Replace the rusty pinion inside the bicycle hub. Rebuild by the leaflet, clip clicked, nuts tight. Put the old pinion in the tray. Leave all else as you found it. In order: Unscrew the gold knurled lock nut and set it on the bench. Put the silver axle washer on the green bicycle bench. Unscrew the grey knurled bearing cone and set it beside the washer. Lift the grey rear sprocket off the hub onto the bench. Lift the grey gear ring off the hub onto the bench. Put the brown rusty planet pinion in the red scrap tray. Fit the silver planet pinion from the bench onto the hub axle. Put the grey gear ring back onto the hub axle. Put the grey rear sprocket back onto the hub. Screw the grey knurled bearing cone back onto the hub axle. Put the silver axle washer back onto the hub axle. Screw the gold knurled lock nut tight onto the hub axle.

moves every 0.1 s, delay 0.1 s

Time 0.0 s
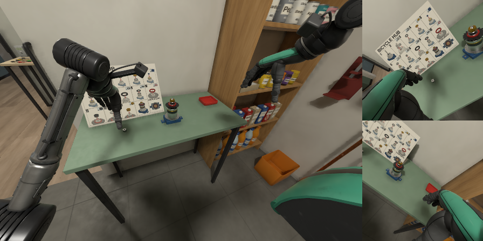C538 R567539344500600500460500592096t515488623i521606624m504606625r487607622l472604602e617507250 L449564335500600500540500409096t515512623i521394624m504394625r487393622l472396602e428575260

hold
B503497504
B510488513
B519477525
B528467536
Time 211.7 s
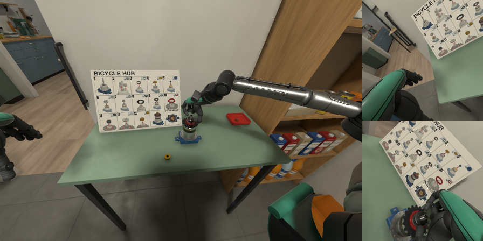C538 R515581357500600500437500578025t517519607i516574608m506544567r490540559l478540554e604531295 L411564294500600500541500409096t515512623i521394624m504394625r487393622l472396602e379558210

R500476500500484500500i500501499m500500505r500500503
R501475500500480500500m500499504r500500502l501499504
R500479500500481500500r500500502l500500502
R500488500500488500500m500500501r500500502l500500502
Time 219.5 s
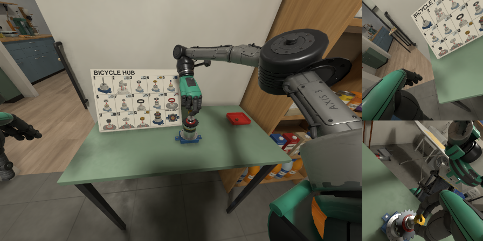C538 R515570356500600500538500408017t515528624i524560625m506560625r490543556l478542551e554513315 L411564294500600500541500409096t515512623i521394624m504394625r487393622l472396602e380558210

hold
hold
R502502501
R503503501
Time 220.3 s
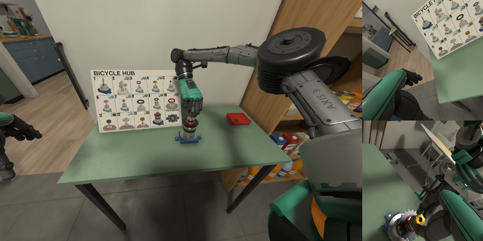C538 R516572357500600500542500409017t515528624i524560625m506560625r490543556l478542551e552512315 L411564294500600500541500409096t515512623i521394624m504394625r487393622l472396602e379558210

R500503499
R500502500
hold
hold
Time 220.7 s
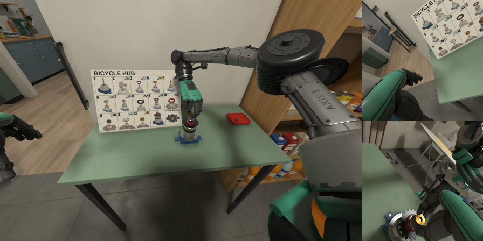C538 R516573356500600500542500409017t515528624i524560625m506560625r490543556l478542551e553513315 L411564294500600500541500409096t515512623i521394624m504394625r487393622l472396602e380558210

R501504500t502520494i498490497m500489496e504505501
R501508500500501500500t502521493m500489495e504510504
R501507500500507500500t502522493i498489496e506510503
R501503500500517500500
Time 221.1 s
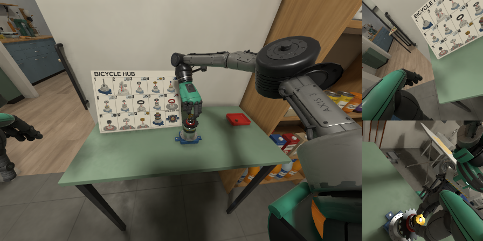C538 R516576357500600500541500409017t515528624i524560625m506560625r490543556l478542551e553515316 L411564294500600500541500409096t515512623i521394624m504394625r487393622l472396602e380558210

R500500500500534500500
R500500500500549500500m500488495
R501500500500557500500e543511497
R501500500500559501500
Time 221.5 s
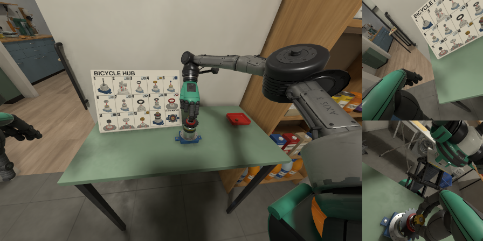C538 R516576356501600500491500400017t514528624i524559625m507561625r490543556l478542551e560518316 L411564294500600500541500409096t515512623i521394624m504394625r487393622l472396602e380558210

R501500501500560501500e558513487
R501500500501560500500t505522493
R501500500501560500500
R501499500500560501500e551501470
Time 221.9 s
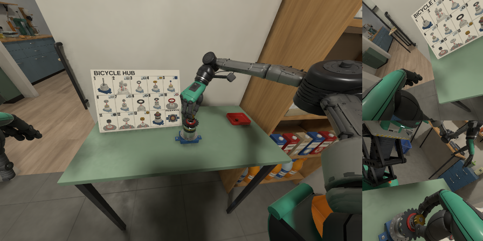C538 R516575356502600501421502439017t514528624i524559625m507561625r490543556l478542551e581522311 L411564294500600500540500409096t515512623i521394624m504394625r487393622l472396602e380558210

R502500500500560501500
R502500500500559501500
R501500499501554501500
R501500499501550501500
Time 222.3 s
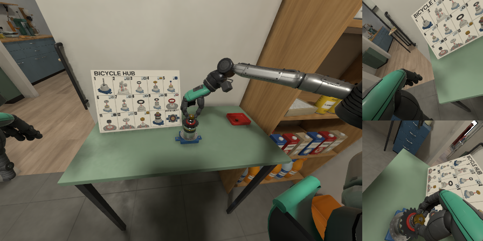C538 R515576356501600500401501516017t515529624i524560625m507562626r490543556l478542551e599523300 L411564294500600499540499409096t515512623i521394624m504394625r487393622l472396602e380558210

R501500499500548501500t505521494i497489496m499486494
R500500499500548500500e506506496
R500500499500548500500e500509503
R500500499501552500500
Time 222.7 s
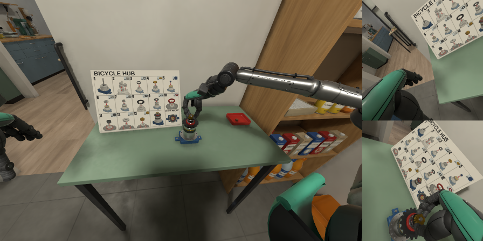C538 R515576357501600500433501574017t516529625i524561625m507561626r490543556l478542551e604525294 L411564294500600499541499409096t515512623i521394624m504394625r487393622l472396602e379558210

R500500499501556500500
R499500499500559500500
R499500499500559500500
R499500499500559499500e453479527
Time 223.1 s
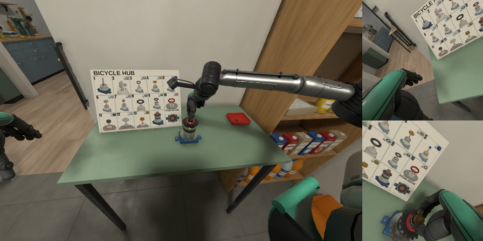C538 R515575357499600500504500600017t517529625i524561625m507561625r490543556l478542551e597523300 L411564294500600500541500409096t515512623i521394624m504394625r487393622l472396602e379558210

R499500499500559499500t501521493m499488494e448478524
R499499499500559499500
R499499499500559499500e448489517
R500500499500559499500e450489512
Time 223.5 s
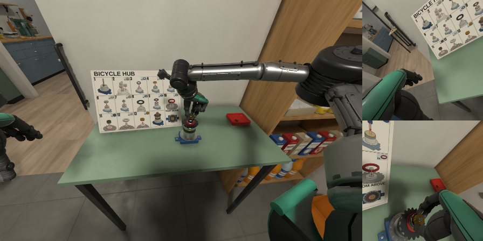C538 R515576357499600500576500565017t516529625i523561625m507561625r490543556l478542551e578516310 L411564294500600500541500409096t515512623i521394624m504394625r487393622l472396602e379558210

R500500500500559499500e454488507
R500499500500559500500e459490504
R500499500500555500500e466495503
R500499500500536500500
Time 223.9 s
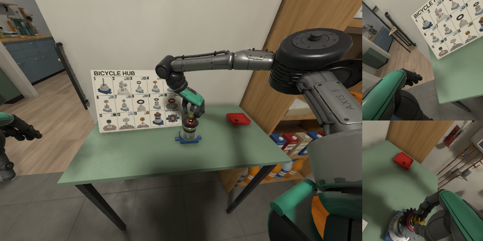C538 R516576357500600500599500489017t516528625i523560625m507561625r490543556l478542551e560512314 L411564294500600500541500409096t515512623i521394624m504394625r487393622l472396602e380558210

R500499500500516500500
hold
hold
R499499500500499500500t502516495i499492497m499490495
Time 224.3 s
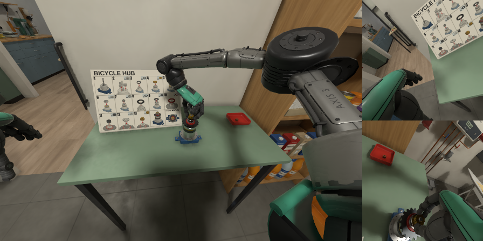C538 R516575357500600500594500467017t516528625i523560625m507561625r490543556l478542551e555512314 L411564294500600500541500409096t515512623i521394624m504394625r487393622l472396602e379558210

R499499499500497500500t501506499i500497499m500497499
R499499499500490500500t500499500i500501500m500501500
R499499499500482500500t500499500i499501500m500501500
R499500500500466500500t499498500i499501500m500502500
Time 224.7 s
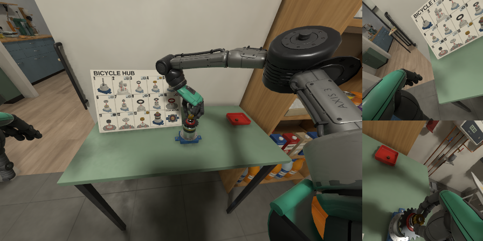C538 R515575356500600500597500476020t516527625i524562625m507562625r490543556l478542551e556511314 L411564294500600500541500409096t515512623i521394624m504394625r487393622l472396602e379558210

R500500500500451500500t499498500i500501500m500502500e523488492
R500500500500443500500t499496500i500503500m500504500
R500500499500441500500t500498499i500503499
R500500499500441500500t500499500r500499501l500500501
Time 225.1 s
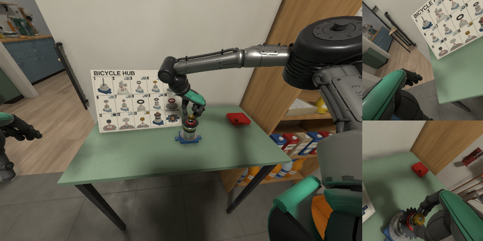C538 R515576357500600500591500542027t515524625i524565625m507566626r490543556l478542551e565507311 L411564294500600500540500409096t515512623i521394624m504394625r487393622l472396602e380558210

R500500499500441500500t500501500m500501500r500498504l500498504
R500500499500441500500i500501501l500499503e556524483
R500500499500441500500t500501500r500499506l501498505
R502500500500441500500t500501500r500499505l500500503
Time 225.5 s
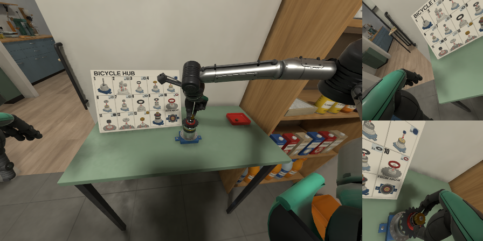C538 R515576356501600500529500596028t515525625i524567625m507567626r490541560l478540554e585512306 L411564294500600500540500409096t515512623i521394624m504394625r487393622l472396602e379558210

R502500500500442501500r500499504l500500503
R502500501500444501500r500500502
R501501501500447501500r500500502l501500501
R501500501499450501500l501500501
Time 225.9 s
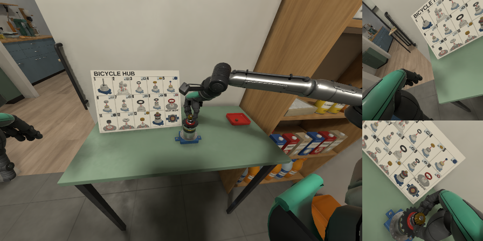C538 R515576356501600500451500587027t516525625i523567626m507568626r490540565l478540558e602524297 L411564294500600500541500409096t515512623i521394624m504394625r487393622l472396602e379558210

R501500501499452501500
R501500501499452501500l500499501
R501500501499451501500
R500500501498449501500e480505520 Le500500501
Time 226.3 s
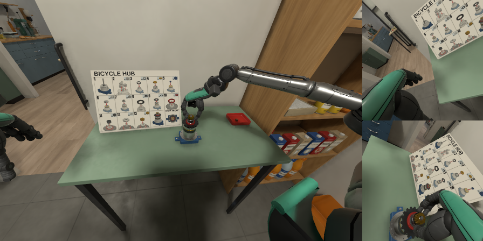C538 R516576356502600501407501537027t516525625i523567626m507568626r490540566l478539559e603528296 L411564294500600500541500409096t515512623i521394624m504394625r487393622l472396602e379558210

R500500501498446501500
R500501500498443501500
R499499500499441501500e455497530
R499500500499440500500
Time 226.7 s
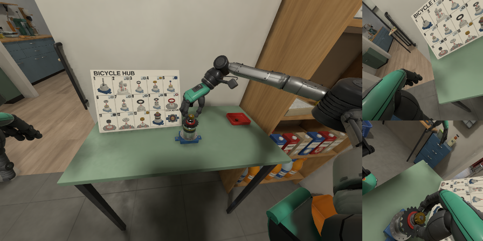C538 R516576356500600501408500462027t516525625i523567626m507568626r490540566l478539559e593529305 L411564294500600500541500409096t515512623i521394624m504394625r487393622l472396602e379558210

R499500500499440500500
R499501500499441499500e444494520
R499500500499445499500
R500498500500449499500e458493509
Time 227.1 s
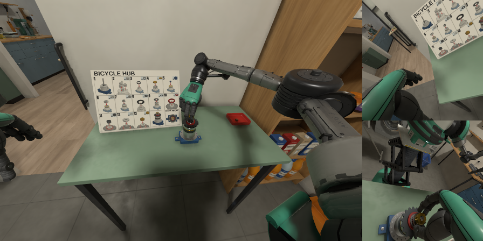C538 R516577357499600501466500406027t516525625i523567626m507568626r490540566l478539559e573528315 L411564294500600499541500409096t515512623i521394624m504394625r487393622l472396602e379558210

R500500498500451499500e463482504
R500500499500449498500e463468498
R501499499500454498500e469470495
R500498500500472499500
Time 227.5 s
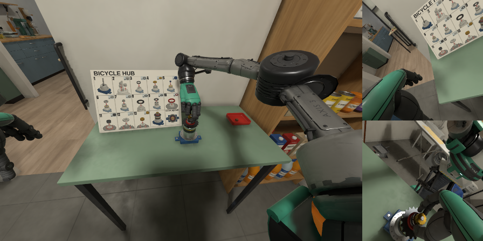C538 R515577357499600500535501406027t516525625i523567626m507568626r490540566l478539559e557521317 L411564294500600499540500409096t515512623i521394624m504394625r487393622l472396602e379558210

R501499500500490499500
hold
hold
Rt499505500i500495500m500495500
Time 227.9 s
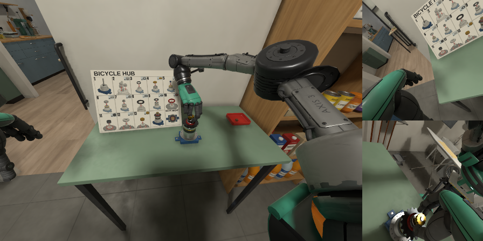C538 R516576357500600500550500413027t516525625i523567626m507568626r490540566l478539559e553517316 L411564294500600499541500409096t515512623i521394624m504394625r487393622l472396602e379558210

R500499500500501500500t499506500i500494500m500494500
R500499500t500506500i500494500m500494500
R500499500500502500500t500500499i500493499m500499499
R500500500500502500500t500507498i500497499m500496498
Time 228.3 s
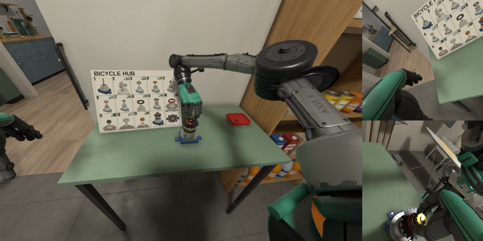C538 R516576357500600500549500413020t515528625i524562626m507564626r490540566l478539559e553517316 L411564294500600500541500409096t515512623i521394624m504394625r487393622l472396602e379558210

R500500500500504500500t501515496i499494498m499492497r500501498l501500498
R500499500500510500500t501518495i499494498m499491497r500500497
R500499500500518500500r500500497l501501497e503501500
R500500499500533500500i498493497m500491496r500500497
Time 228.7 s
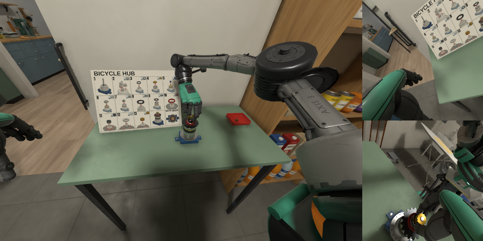C538 R516576357500600500540500408018t515530624i524561626m506564626r490540564l479539557e554517316 L411564294500600499541500409096t515512623i521394624m504394625r487393622l472396602e379558210

R500500499500548500500r500500497l500500498
R500500499500557501500r500500497l500500498e541510498
R500500500500559500500
R500500500500559500500t502517495i499492498m499490496r500501497l500501498e556512488
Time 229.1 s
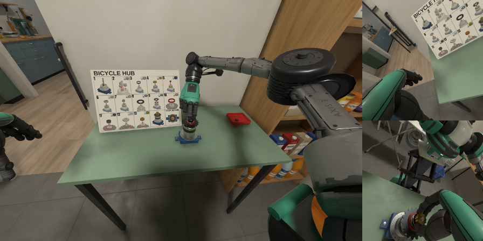C538 R516576356500600500474500403017t515530624i524561625m507564626r490540560l479540554e563519316 L411564294500600500541500409096t515512623i521394624m504394625r487393622l472396602e379558210

R500499500501559500500t502519495i499491498m499489496l500501498
R500499500501559501500t502521493i498490497m499488495r500501498l500501498
R500499500501559501500t502521493i498489496m499487495r499501498l500501498e552502471
R500500500501559500500
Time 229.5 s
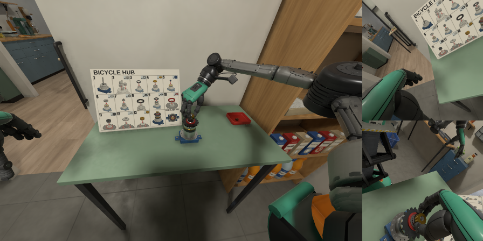C538 R516576356501600500411501454017t516531624i524561626m506564626r490541557l478541552e585522309 L411563294500600500540500409096t515512623i521394624m504394625r487393622l472396602e379558210

R500500501501559500500m500487495r500501499
R500500501501554501500
R501500501501549501500e520500480
R501500501501546500500e514504487
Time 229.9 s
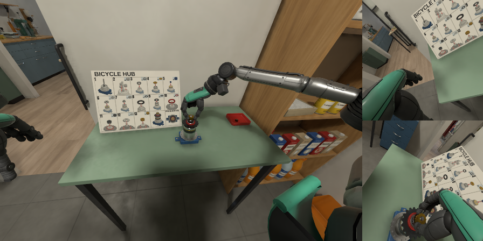C538 R515577356500600500405500530016t516531624i524561625m506564626r490542556l478542551e601525298 L411564294500600499541499409096t515512623i521394624m504394625r487393622l472396602e380558210

R501500500500547500500e508509494
R501500501500548500500e501510502
R501500501500551499500
R501500500500554499500
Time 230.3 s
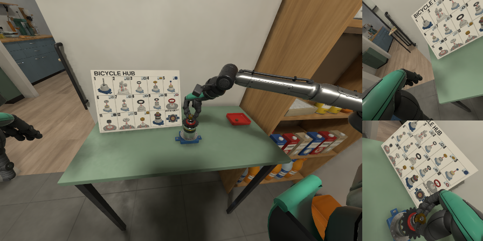C538 R515576356500600500443500582017t516531624i524561625m507564626r490542556l478542551e604527295 L411564294500600499541500409096t515512623i521394624m504394625r487393622l472396602e380558210

R501500500501557499500
R501500500501559500500
R501500500500560500500t500521493r499501500
R501500500500559500500e448478525
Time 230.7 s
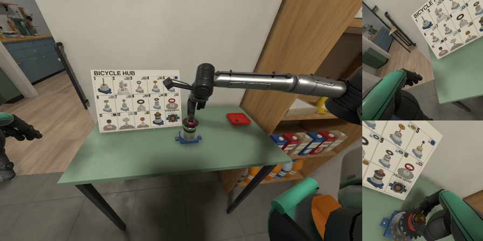C538 R515576356499600500519500598017t516531624i525561625m507563626r490542556l478542551e594522303 L411564294500600499541500409096t515512623i521394624m504394625r487393622l472396602e380558210

R501500499499559499500
R502500499499559499500e448489518
R502500499499559499500e452491513
R502500498500559499500e454488508
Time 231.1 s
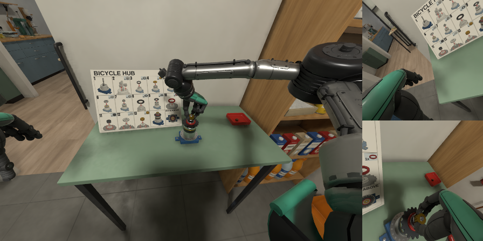C538 R515576357500600500585500552017t516530625i524561625m507563626r490543556l478542551e574515311 L411564294500600499541499409096t515512623i521394624m504394625r487393622l472396602e380558210

R502500498500559499500e460490504
R501500498500558500500e466496503
R501499498500540500500
R501499498500518500500
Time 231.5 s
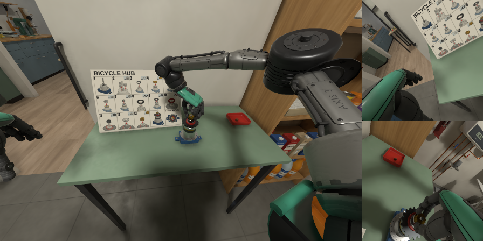C538 R516576357501600500597499474017t516530625i524560625m507563626r490543556l478542551e557512314 L411564294500600499541499409096t515512623i521394624m504394625r487393622l472396602e380558210

hold
hold
Rt499522492i498491497m499489495
R500500498499499501500t499514496i498494498m500493497
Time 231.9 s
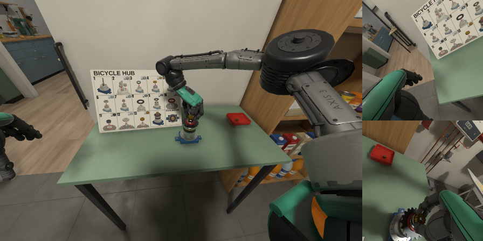C538 R516576357501600501594499467017t516530625i524560625m507563626r490543556l478542551e555512314 L411564294500600499541499409096t515512623i521394624m504394625r487393622l472396602e379558210

R500500498499498501500t500502500i500499500m500499500
R500499498500495501500t500499500i500501500m500501500
R500499498500488501500t500499500i500501500m500502500
R500500499500477501500t499499500i500502500m500502500
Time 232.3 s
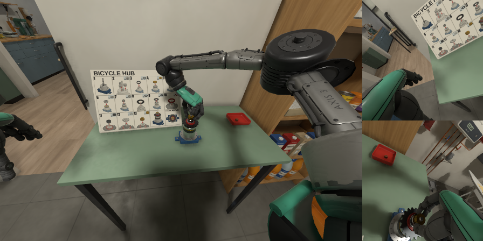C538 R515576356501600500596499471021t517527625i525562626m507564626r490543556l478542551e555512314 L411564294500600499540500409096t515512623i521394624m504394625r487393622l472396602e379558210

R500500499500460501500t499499500i500502500m500503500e516488494
R500500500500447500500t499497499i500505499m500504499r500499502l500499502
R500499499500441500500t499498499r500497504l500499503
R500500499500441500500t499499499i499503500m500501500r501497505l501497504e542495487
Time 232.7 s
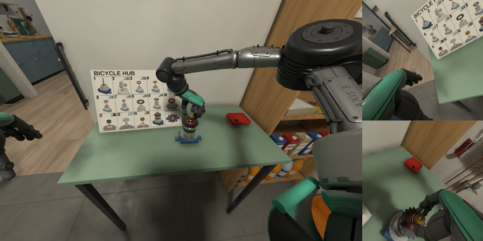C538 R515577356501600500596499529027t516525625i525566625m507568625r490542557l478541552e562509312 L411564294500600500540500409096t515512623i521394624m504394625r487393622l472396602e380558210

R500500499500441501500t499501500r500499506l501499505
R500500500500441501500r500500504e555516484
R500499500500441501500r500501503l500500503e558531483
R501499500500441500500r500500502
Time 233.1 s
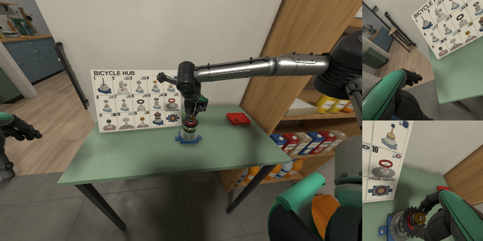C538 R515576356500600499543500590027t515526624i524568625m507568625r490540564l479540557e581510307 L411564294500600500540500409096t515512623i521394624m504394625r487393622l472396602e379558210

R502500500500441500500r500500502l500500502
R501499500500442501500
R501500500500445502500
R501499501500448502500
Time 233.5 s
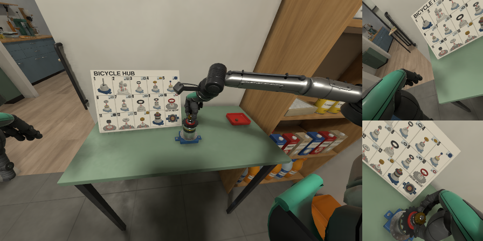C538 R515576356502600500463501593027t515526624i524568625m507568625r490540566l478539560e600522298 L411564294500600500540500409096t515512623i521394624m504394625r487393622l472396602e379558210

R501500502500450501500
R501499502499452501500
R501499501499452501500
R501499501499450501500
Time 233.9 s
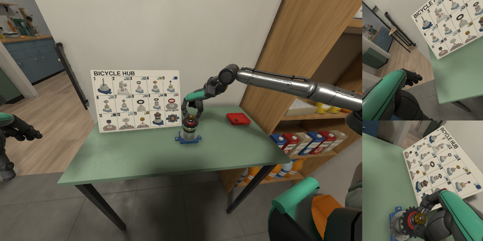C538 R516576356502600500412501548027t515526624i524568625m507568625r490540566l478539560e604528295 L411564294500600500541500409096t515512623i521394624m504394625r487393622l472396602e379558210

R500500501499448502500
R500500501498445501500
R500500501499443501500
R499499501499441501500
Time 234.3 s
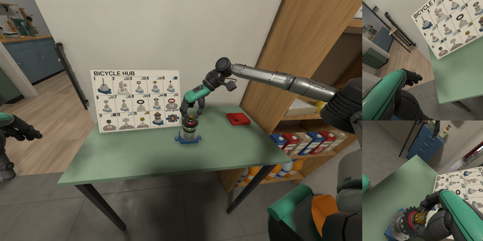C538 R516577356501600501403501475027t515526624i524568625m507568625r490540566l478539560e596528303 L411564294500600500541500409096t515512623i521394624m504394625r487393622l472396602e379558210

R499499500499441500500
R499500500499440499500e443497525
R499500500499442499500
R499499500499447499500e452493512
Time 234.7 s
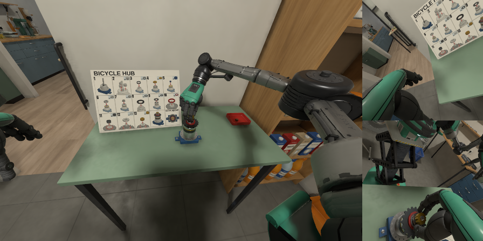C538 R516577357500600501453501412027t515526624i524568625m507568625r490540566l478539560e576528314 L411564294500600500541500409096t515512623i521394624m504394625r487393622l472396602e379558210

R500499499499452499500e460492508
R500499500500452499500e463476501
R500499500500450499500e465467497
R501497500500457498500e474472494
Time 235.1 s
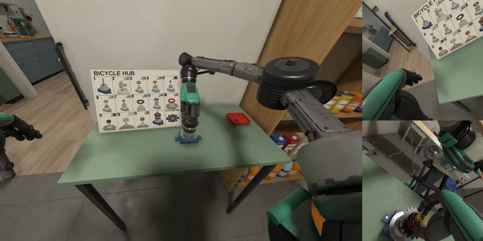C538 R516577357499600500530501405027t515526624i524568625m507568625r490540566l478539560e556520317 L411564294500600499540500409096t515512623i521394624m504394625r487393622l472396602e379558210

R501498499500476499500
R501500500500492499500
hold
hold
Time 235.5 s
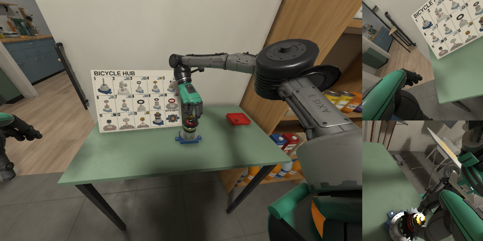C538 R516576357500600500550500413027t515526624i524568625m507568625r490540566l478539560e553516316 L411564294500600500541500409096t515512623i521394624m504394625r487393622l472396602e379558210

R499500499500501500500t500505500i500495500m500495500
R499500499
R499500500500501500500t500505500i500495500m500494500
R500500500500502500500t500500499i500495500m500499500
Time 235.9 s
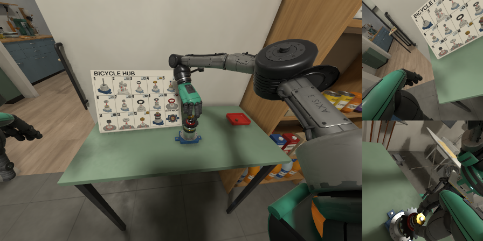C538 R516576357500600500549500413021t515528625i524564625m507564626r490540566l478539560e553516316 L411564294500600500541500409096t515512623i521394624m504394625r487393622l472396602e380558210

R500500500500503500500t500502499i500499500m500498499
R500500500500504500500t500510498i499497499m499495498r500500499l501500499
R500500500500509500500t501518495i499494497m499491496r500500497l501500497
R500500500500517500500i499493498e503501500
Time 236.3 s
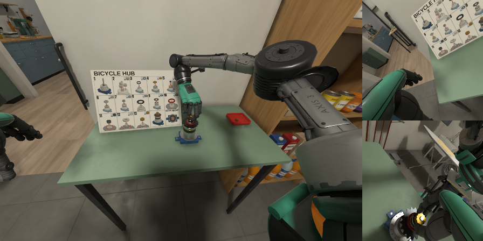C538 R515576357500600500545500411019t515529624i524562625m506564626r490540566l479539559e553517316 L411564294500600500541500409096t515512623i521394624m504394625r487393622l472396602e379558210

R500500500500534500500i499493498m500492497r500500497l501500497
R500500499501549500500r500500497
R501501499500557500500t502515496r500500497l500500498e542511498
R501501499500558500500t502516496i498492498m500491497r500500497l500500498
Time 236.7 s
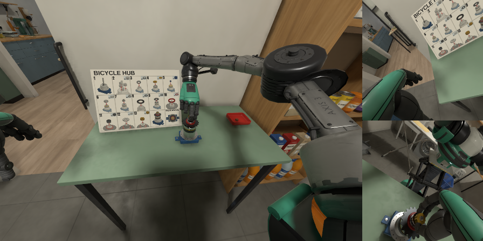C538 R516576357501600501494501400017t515530624i524562625m506563625r490540561l479539555e558518316 L411564294500600500541500409096t515512623i521394624m504394625r487393622l472396602e380558210

R500501500500559501500t503518494i498491497m499490496r500500497l500500498e557513488
R500500500501559500500t503521493i498491497l500501498
R501501500501559501500t503522493i498490497m499489496r500501498l500501498
R501500499500559501500e552501471
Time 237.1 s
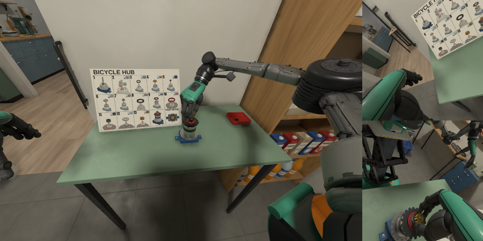C538 R516576356501600500416501445017t515531624i524562625m506563625r490540558l479540552e585522309 L411563294500600500540500409096t515512623i521394624m504394625r487393622l472396602e379558210

R500500499500560501500t502521493i498489496r500501498l500501499
R500501499501559500500
R500501500501554500500
R500501500501548500500r499502499l500501499
